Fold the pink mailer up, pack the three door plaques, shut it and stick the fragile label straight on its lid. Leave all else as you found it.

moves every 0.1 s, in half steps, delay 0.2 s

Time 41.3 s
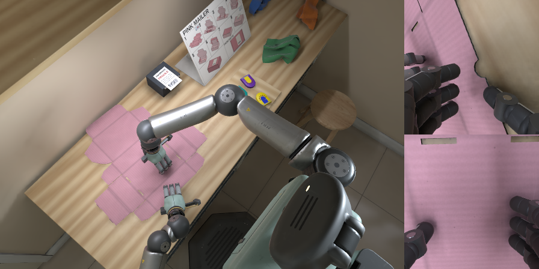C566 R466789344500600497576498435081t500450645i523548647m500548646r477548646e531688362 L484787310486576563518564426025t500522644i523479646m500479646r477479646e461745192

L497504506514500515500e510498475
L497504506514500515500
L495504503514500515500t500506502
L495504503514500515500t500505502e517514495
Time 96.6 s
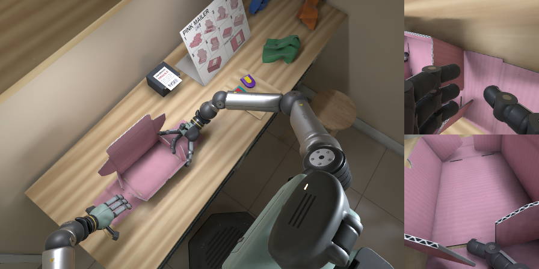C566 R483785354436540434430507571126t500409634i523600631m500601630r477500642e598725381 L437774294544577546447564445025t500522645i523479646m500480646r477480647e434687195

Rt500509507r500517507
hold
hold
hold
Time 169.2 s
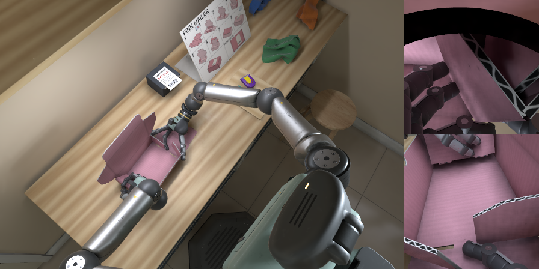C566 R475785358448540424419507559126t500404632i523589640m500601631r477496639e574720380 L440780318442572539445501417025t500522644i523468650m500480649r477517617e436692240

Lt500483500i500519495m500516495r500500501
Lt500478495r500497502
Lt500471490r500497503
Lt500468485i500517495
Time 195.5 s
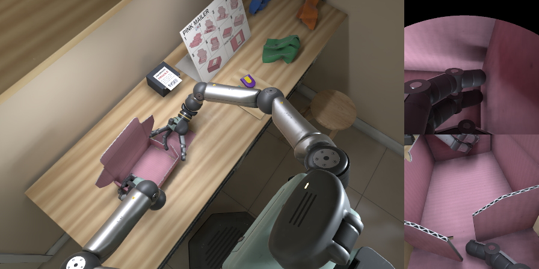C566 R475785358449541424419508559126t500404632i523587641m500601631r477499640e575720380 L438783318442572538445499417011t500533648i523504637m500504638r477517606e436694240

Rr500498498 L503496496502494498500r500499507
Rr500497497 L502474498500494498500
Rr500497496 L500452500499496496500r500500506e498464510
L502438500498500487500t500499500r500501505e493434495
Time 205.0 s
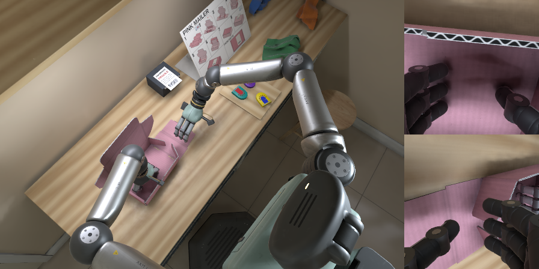C566 R496774369466576445460435435025t500478645i523520647m500520647r477520647e587683391 L456789324500600501449501414050t500535645i523467646m500467647r477467647e442686257

R495520491e486504498
R489552480502502500500
R474556465
R452530451
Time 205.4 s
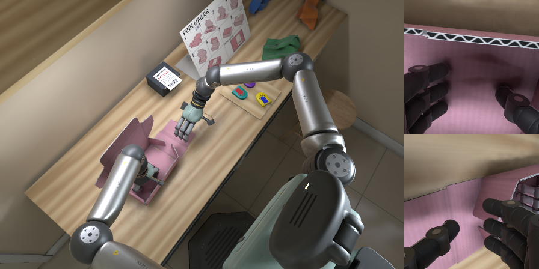C566 R495776368466576445460435435025t500478645i523520647m500520647r477520647e587684391 L456789324500600501449501414050t500535645i523467646m500467647r477467647e442686257

R441508443
R442500437 Li500499500
R452500437
R461498445500500500500
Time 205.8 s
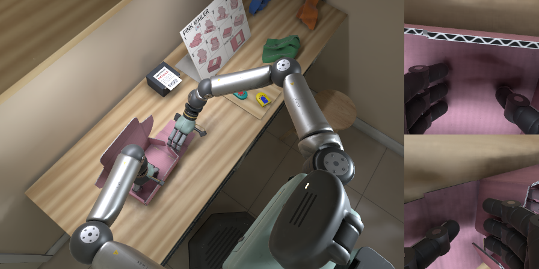C566 R486783359466577446460436435025t500478645i523520647m500520647r477520647e578689389 L456789324500600501449501414050t500535645i523467646m500467647r477467647e442686257

R492500486e489498496 Lt500496500
R529500542e519486507
R557500581
R568500591i500501500 Lm500501500
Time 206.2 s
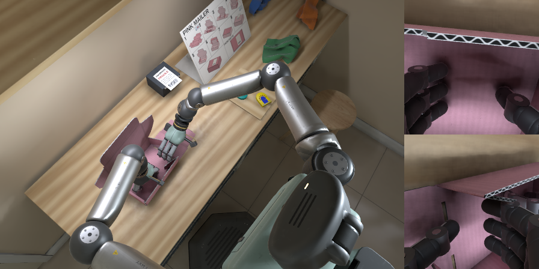C566 R479784350466577446459436435025t500478645i523520647m500520647r477520647e572691388 L456789324500600501449501414050t500535645i523467646m500467647r477467647e442686257

R531500576
R471498560
R433498549
R423500546
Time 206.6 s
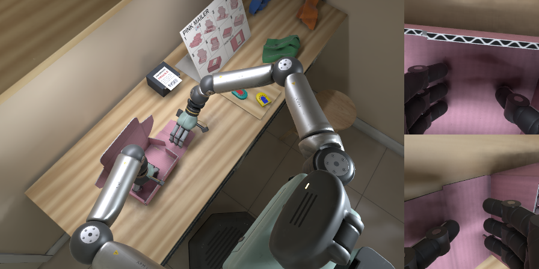C566 R490784367465577446459436435025t500478645i523521647m500520647r477520647e580688390 L456789324500600501449501414050t500535645i523467646m500467646r477467647e442686257

R436502515i500499500
R451500469
R461498434
R465498423 Lt500497501
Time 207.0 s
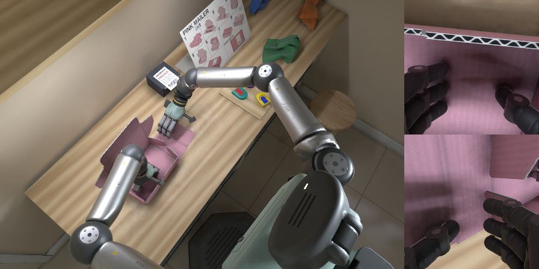C566 R476784376466577445459436435025t500478645i523521647m500520647r477520647e564690385 L456789324500600501449501414050t500535645i523467646m500467646r477467646e442686257

R464498427e475502490
R467500435 Lr500499501
R489500482
R527500543r500502501
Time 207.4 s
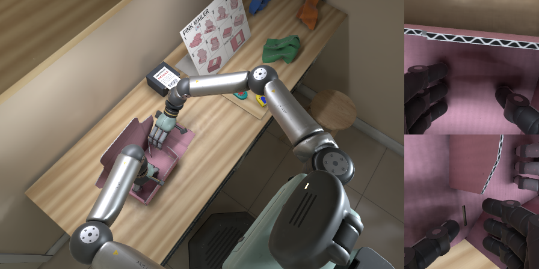C566 R468784361466577446459436435025t500478645i523520647m500520647r477519646e560691383 L456789324500600501449501414050t500535645i523467646m500467646r477467647e442686257

R550500588r500502501
R552500598r500501500
R553490580
R562470555r500499500 Lt500497500
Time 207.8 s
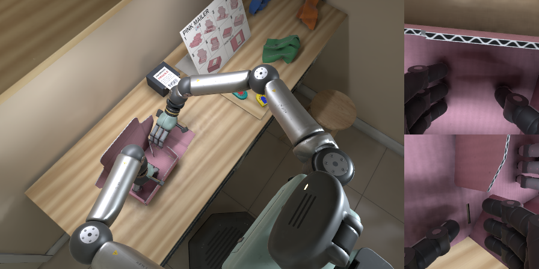C566 R471783367466577446459436435025t500478645i523520647m500520647r477521647e562691384 L456788324500600501449501414049t500534645i523467646m500467646r477466647e443686258

R557472532500508500500
R542488526500522500500
R528500523498530500500e560504514
R525502522498532500500
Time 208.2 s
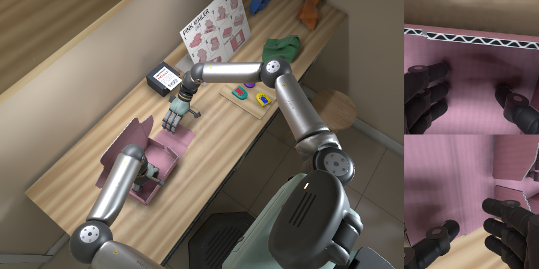C566 R483779381464577447458436436025t500478645i523520647m500520647r477521647e573687388 L456788324500600501449501414049t500534645i523467646m500467646r477467647e442686258

R525502522500532500500 Lt500497500m500499500r500499500
R525502521500532502500
R527502521500532502500
R527502523498530500500
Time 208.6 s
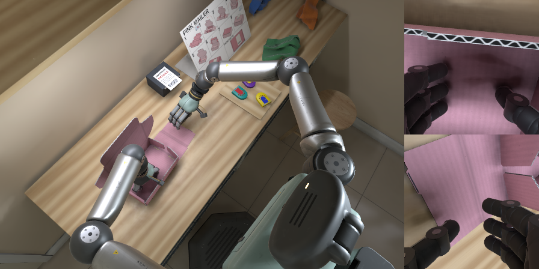C566 R489780386453576456444436448025t500478645i523520647m500520647r477520647e587688391 L456788324500600501449501414049t500535645i523467646m500468646r477467647e442686257

R519502518498524500500
hold
Li500500501r500499501
hold
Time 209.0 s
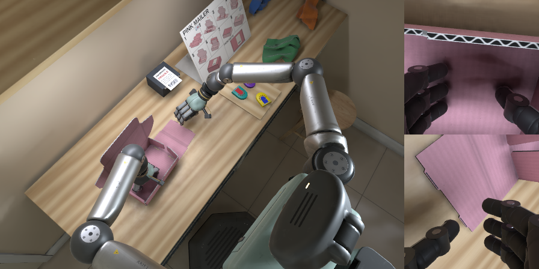C566 R494780391444576466435435462025t500478645i523520647m500520647r477520647e599690391 L456789324500600501449501414049t500535645i523467646m500467646r477467646e443686258

Lt500497500m500499501
hold
R498504498
R497520495
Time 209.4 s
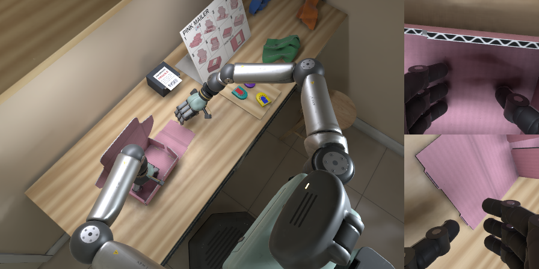C566 R494780391444576467434435462025t500478645i523520647m500520647r477520647e600691391 L456788324500600501449501414050t500535645i523467647m500467647r477467647e442686257

R497534491502500502500 Lm500499500
R497534491
R495528493
R490516488
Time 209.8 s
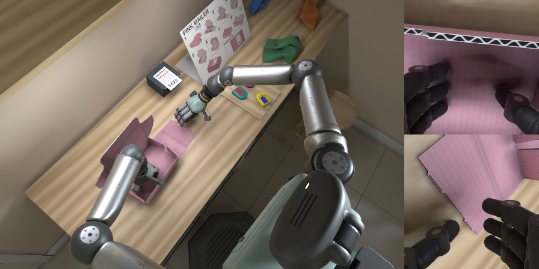C566 R494784390443575467435434462025t500478645i523520647m500520647r477520647e599693391 L456788324501600501449501414050t500535645i523467647m500467647r477467647e442686257

R489510480
R486506475t500495501
R488504476t500493502
R493504485t500492502
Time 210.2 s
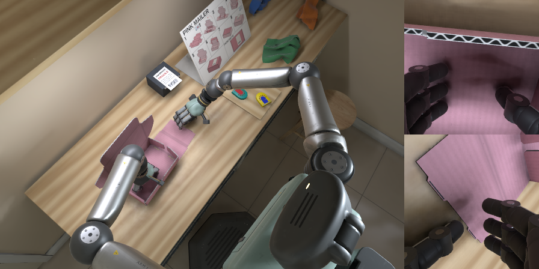C566 R492787388443575468435434462020t500483644i523520647m500520647r477520647e597695391 L456788324501600501449501414050t500535645i523467647m500467647r477467647e442686257

Rt500493502 Li500499500
Rt500493502
R496508487t500493502
R498508487496500499500
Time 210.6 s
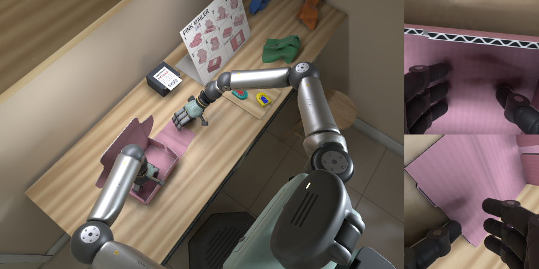C566 R491787387442575468435434462023t500480644i523520647m500520647r477520647e597695391 L456788324500600501449501414050t500535645i523467647m500467647r477467647e442686257

R498508489489500502500t500493503
R499508492485498507500t500493503
R501508492482498509500
R501506492482500511500
R499506492482500511500t500493503
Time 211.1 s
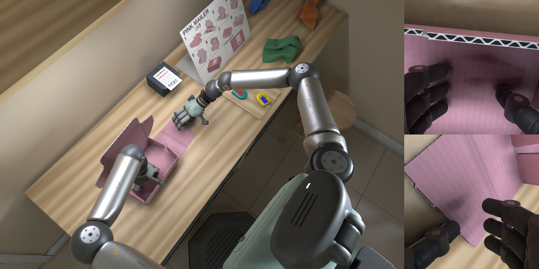C566 R491786387441572464437431465025t500478644i523520647m500520647r477520647e597696390 L456788324500600501449501414050t500535645i523467647m500467647r477467647e442686257

R499506492482500509500e496516497
R500504490485498507500 Lr500498500
R500504490485498507500
R500504490487500506500 Li500498500
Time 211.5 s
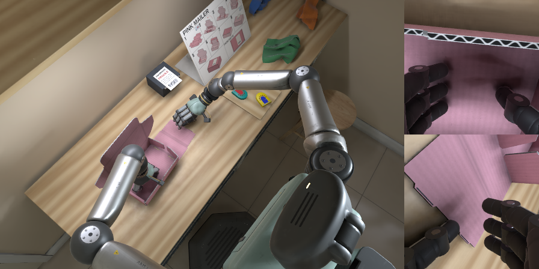C566 R492786388435563457442423474025t500478645i523520647m500520647r477520647e599699390 L456789324500600501449501414050t500535645i523467647m500467647r477467647e442686257

R500502490489500506500
R500500488489500504500
R500500488491498505500t500496501
R498498487491498505500 Lt500497501
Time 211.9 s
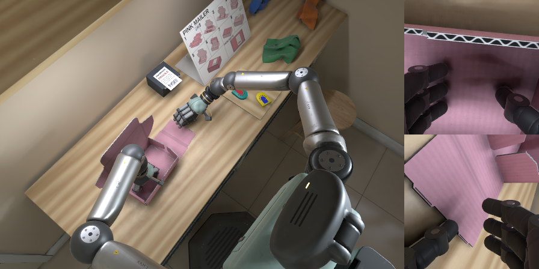C566 R492785388433556452446418479027t500476646i523520647m500520647r477520647e599701389 L456789324500600501449501414050t500535645i523467646m500467646r477467646e442686257

R498496487491500503500t500498500
R498496487t500499500
R496496487t500502500 Li500499501r500499501
R496492487t500503499
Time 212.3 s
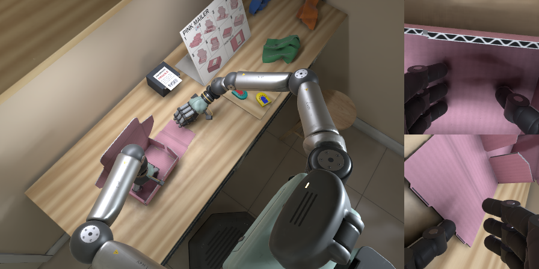C566 R492784388431552450448416483030t500473646i523520647m500520647r477520647e600702389 L456789324500600501449501414050t500535645i523466646m500467646r477467646e442686257

R496490487t500505499 Li500500501
R496488487t500506499
R494488487t500506499 Lt500496500
R494488485t500506499
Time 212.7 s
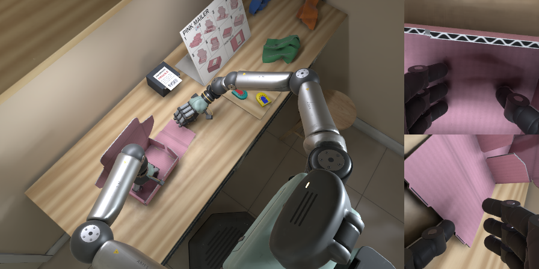C566 R492783388431552450448416484030t500473646i523520647m500520647r477520647e600702389 L456788324500600500449501414051t500535645i523467647m500467647r477467647e442686257

R493486485498498502500
R491484482502492498500t500505499 Lm500501500
R489482480509486497500
R487484480513486496500 Li500499500
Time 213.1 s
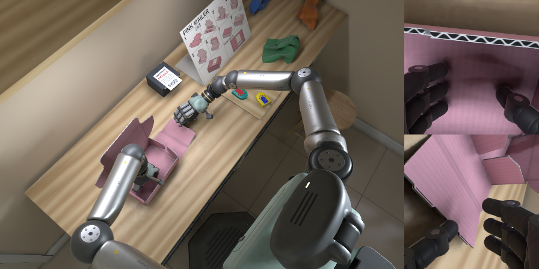C566 R492781388431552450448416483026t500477645i523520647m500520647r477520647e601701389 L456788324500600501449501414051t500535645i523467647m500467647r477467647e442686257

R487484480513486496500 Lr500498501
R488480478513484496500
R486480475513484496500
R485480471513486496500 Lr500498500
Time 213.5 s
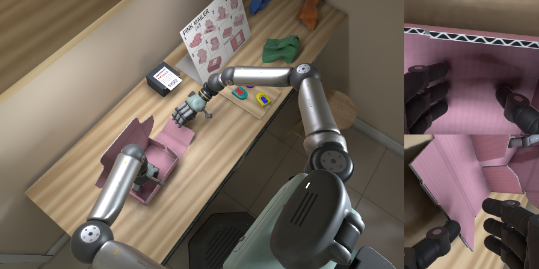C566 R491777386438559448448419471024t500479645i523520647m500520647r477520647e598696390 L456788324500600501449501414050t500535645i523467647m500467647r477467647e442686257

R483482469511486496500t500501500
R483484467513484496500
R483486469511486496500 Lt500496499i500501500
R490494478507492497500t500499501
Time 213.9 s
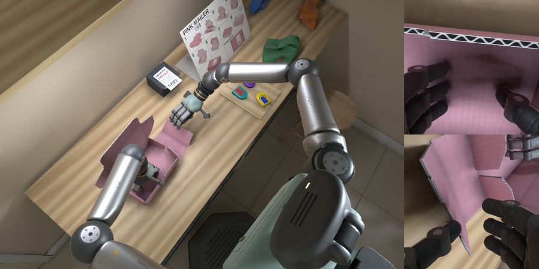C566 R489773382445566449450424458023t500480644i523520647m500520647r477520647e594690391 L456788324500600501449501414050t500535645i523466647m500467647r477467647e442686257

Rt500498501
Rt500497501 Lr500498501
Rt500496501
Rt500495501 Lt500495500m500500501
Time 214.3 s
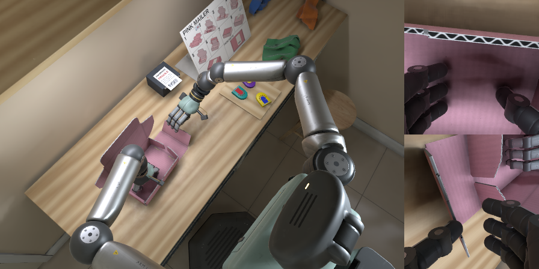C566 R487771378449570450452428450022t500481644i523520647m500520647r477520647e591687391 L456789324501600501449501414050t500535645i523467646m500467646r477467646e442686257

hold
Rt500495502
Rt500495502 Lt500495501
R502504500t500493502i500503500m500502500r500503500
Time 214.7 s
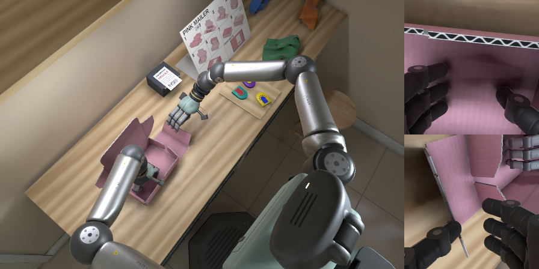C566 R487771378449570450452428450023t500480644i523520647m500520647r477520647e591687391 L456789324501600501449501414050t500535644i523467646m500467647r477467647e442686257

R516508523t500488502i500506500m500506500r500506500
R527518541t500484501i500509500m500509500r500509500
R527536543t500483500i500511500m500511500r500511500
R518550527498496500500t500488499i500510500m500510500r500510500e478518496
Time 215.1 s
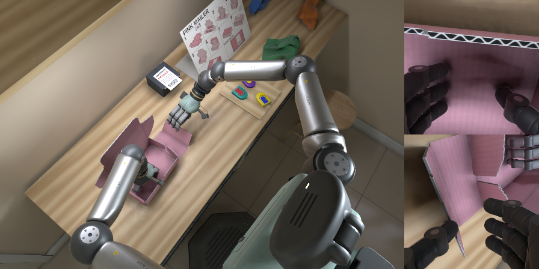C566 R489772381449570449451428450031t500474646i523523647m500522647r477523647e592687391 L456788324500600501449501414050t500535645i523467647m500467647r477467647e442686257

R498548498498488502500t500497499e458518497
R483536471495480503500t500502499 Lm500500499
R473516455493472505500 Lr500499500
R468498448493472505500
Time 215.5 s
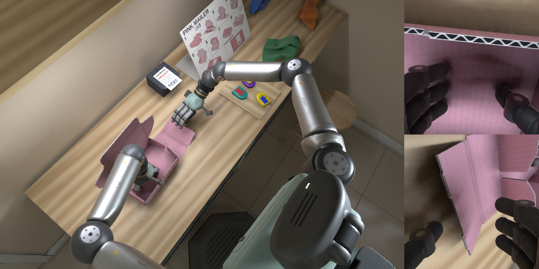C566 R492781386451568446454427449057t500460645i523534647m500534647r477534647e588691391 L456788324500600501449501414050t500535645i523467647m500467647r477467647e442686257

R467486444497484504500 Lt500496500m500500501
R468474448 Lm500500501
R475454459
R479440468 Li500499500
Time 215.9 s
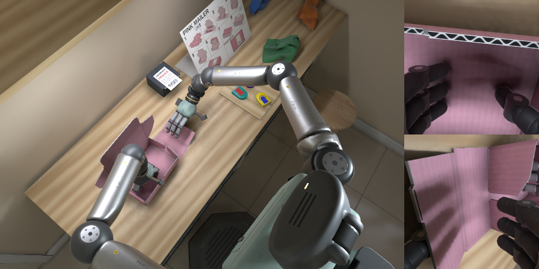C566 R486782375459564435466423445055t500462645i523535647m500535647r477535647e577693389 L456788324500600500449500414050t500534645i523467646m500467646r477466646e443686258

R479436466t500502500
R474442461
R473450457502498498500t500504500
R468456452505498497500 Lr500500501
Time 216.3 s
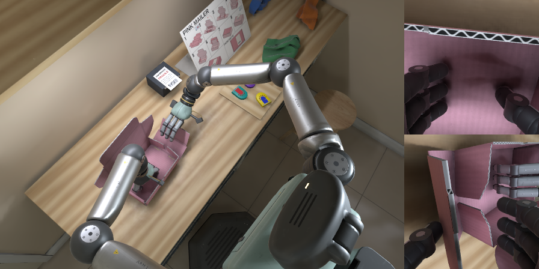C566 R481770368459565436466424445057t500460645i523535647m500535647r477535647e579688390 L456788324500600500449501414050t500535645i523467646m500467647r477467646e443686258

R465468445507500495500t500504500e470476495
R462476439509500493500
R462488439509500493500t500503500 Lt500496499
R464498441
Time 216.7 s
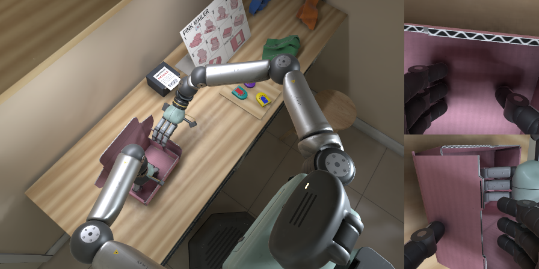C566 R475761358461568438465426442055t500462645i523535647m500535647r477535647e576683389 L456788324500600501449501414050t500535645i523467646m500467647r477467647e442686258

R470510448502500498500
R486516475
R516508525498500502500 Lt500496500
R543498570495500503500
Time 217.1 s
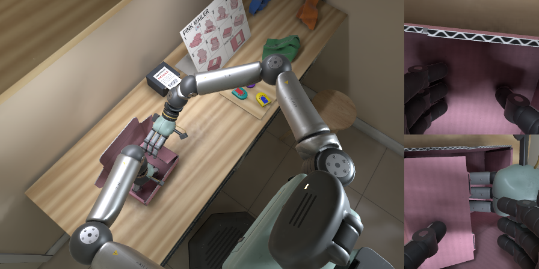C566 R468761346463572441462431439054t500464645i523535647m500535647r477535647e568682386 L456789324500600501449501414050t500535645i523467646m500467647r477467647e442686257

R559492593493500503500t500498500e552490515
R559492593495500503500t500497500e547484512 Lr500501500
R556496589497500504500t500497500
R554502586498500502500
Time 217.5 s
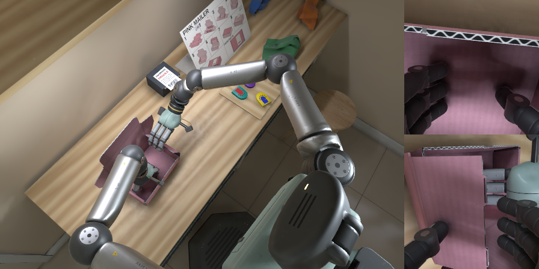C566 R475761357462570439463429440052t500466645i523535647m500535647r477535647e575681389 L456789324500600501449502414050t500535645i523467646m500467647r477467647e442686257

R554510586
R550520584502500498500
R546538573505500497500 Lt500496501i500501500
R537556557505500495500 Lm500499500
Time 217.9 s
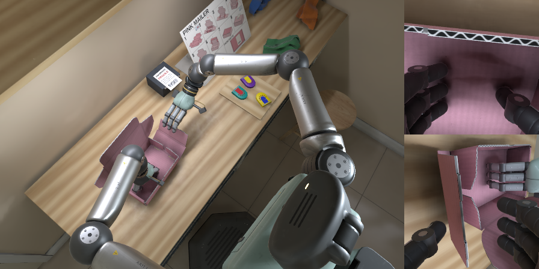C566 R487761376461568438464427442054t500463645i523535647m500535647r477535647e583680390 L456789324500600501449501414050t500535645i523467646m500467647r477467647e442686257

R518578527507500495500
R497582495
R471554454500500500500
R456520427491500505500 Li500500501
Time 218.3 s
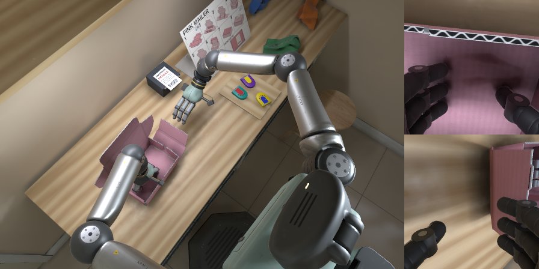C566 R494773389463571441463430439055t500463645i523535647m500535647r477535647e581684390 L456788324500600501449501414050t500535645i523467646m500467646r477467647e442686257

R449500418482500511500e489532494
R452496423479502515500
R462494437484502511500
R470492450491500507500r500501499
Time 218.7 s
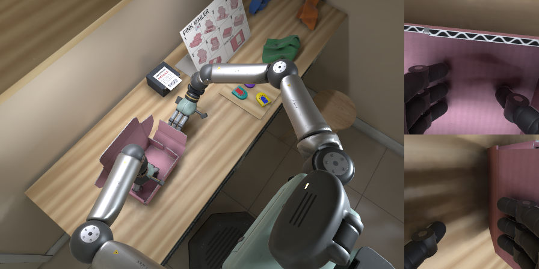C566 R486780376460566436465425444055t500463645i523535647m500535647r477535647e577691389 L456788324500600501449501414050t500535645i523467647m500467646r477467647e443686258

R473482457497500506500 Li500499500r500500501
R477474457503500509500 Li500499500
R479468460512500512500i500501500
R477468457518500513500i500502500
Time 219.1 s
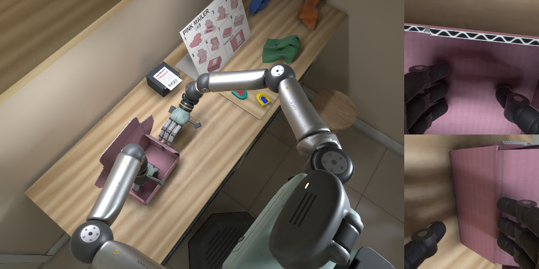C566 R479777364456558431470418451054t500463645i523535647m500535647r477535646e577696388 L456788324500600500449501414051t500535645i523467647m500467646r477467647e443686258

R475474455521502510500
R476484463517502505500i500503500
R485494479
Ri500502501
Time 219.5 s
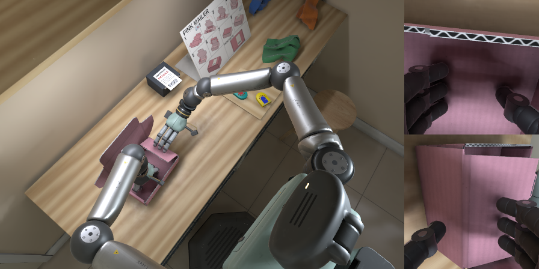C566 R474771355451561438477422441055t500463645i523535646m500535647r477536646e580693389 L456788324500600501449501414051t500535645i523467647m500467646r477467647e442686258

R497500495500500502500 Lt500496499i500499500
hold
Rt500502500
R497502495504500501500t500501500i500498500m500498500r500498500 Lt500495500r500499500
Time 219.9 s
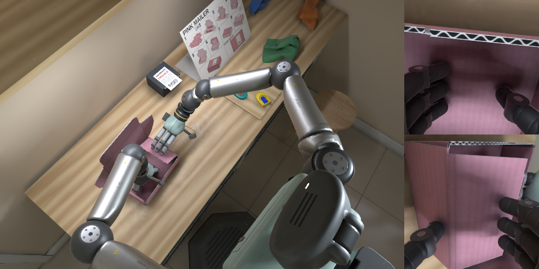C566 R473770353450563441477424438056t500462645i523537647m500535647r477536646e580692389 L456788324500600501449501414051t500535645i523467647m500467646r477467647e442686257

R495508493516502501500t500500501i500494500m500494500r500494500e494484499
R493512493528506501500i500490500m500491500r500491501
R493512495535508500500i500488500m500495500r500490501 Lm500501500
R492512497535508498500i500489500m500495500r500495500 Lt500495500
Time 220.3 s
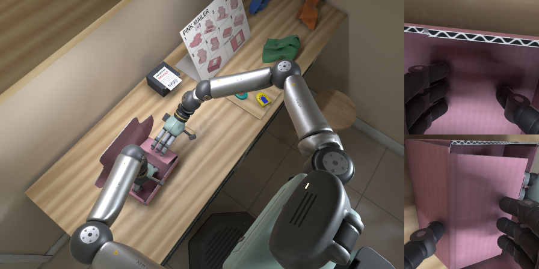C566 R473771353449566445477428435055t500461645i523537647m500533647r477534646e580690390 L456789324500600501449501414051t500535645i523467646m500466646r477467646e442686257

R490514500535510496500i500498500m500496500r500496500
R491516503535510496500t500506499i500498499m500497499r500498499
R491518503538512494500
R491520503538514492500t500505499
